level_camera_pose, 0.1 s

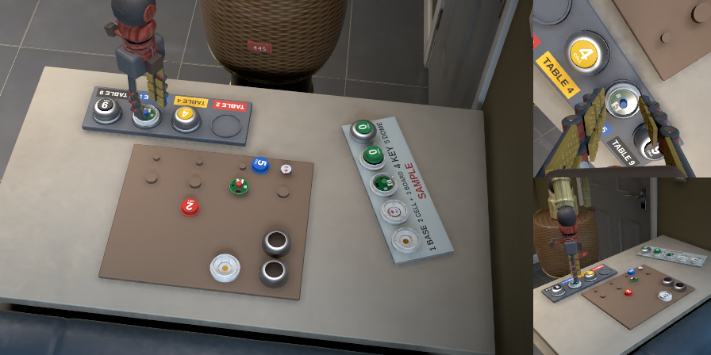R -224 1354 1194, 0 100 0, -63 0 -78, 45. Base. Camera 1426, 2 80 59, 100 -2 0
R444838549500600500437500422045 B500500500

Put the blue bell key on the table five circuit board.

R455835543500600501437501422045
